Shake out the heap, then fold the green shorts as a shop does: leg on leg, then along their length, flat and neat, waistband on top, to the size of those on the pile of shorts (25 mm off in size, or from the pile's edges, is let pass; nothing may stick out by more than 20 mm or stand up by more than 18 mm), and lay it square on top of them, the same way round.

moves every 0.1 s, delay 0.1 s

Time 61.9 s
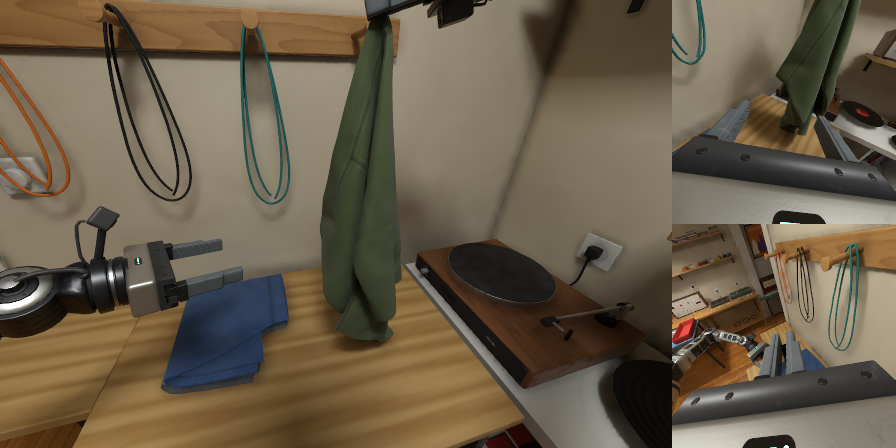C530 R508478356404526513514500599008e587487286 L455561335578517561562500421090e374548240 E486529

hold
hold
hold
hold
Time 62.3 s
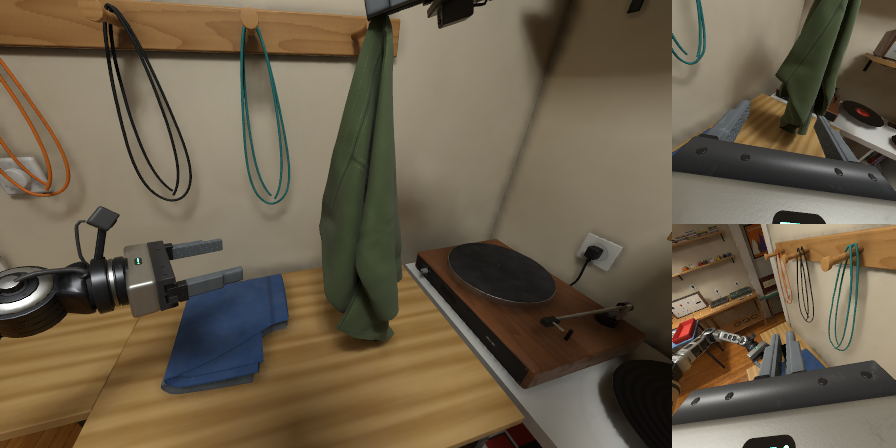C530 R508478356404526513514500599008e587487286 L455561335578517561562500421090e374548240 E486529

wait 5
R500499497500499501500 L502501499500502498500
R500499494500497501500 L503502499500505496500
R499498491500495501500 L505504498499507494500
R499498489500494502500 L505505498498508492497
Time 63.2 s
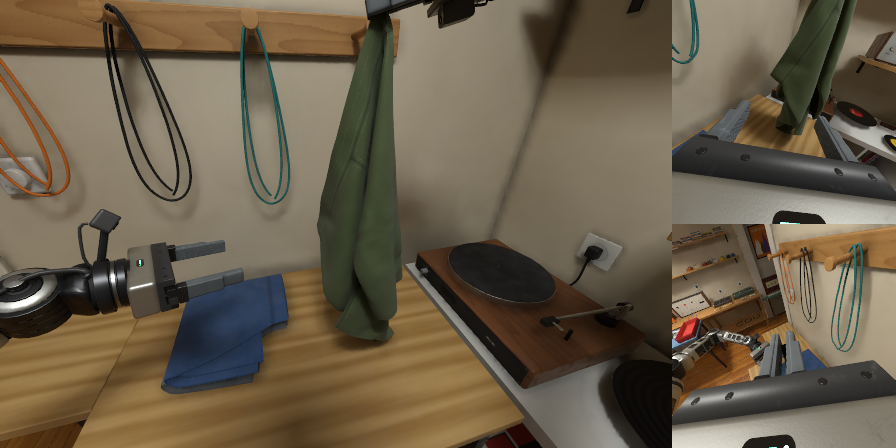C530 R508477354404525510511500599008e588487286 L456562334581514557558497418090e374551241 E486529

R499497488500493502500 L506505498498509491500
R499497488499493502500 L506505497498510490500
R499498488499493502500 L505505497498510490500
R499498488500493502500 L505505498499509491500
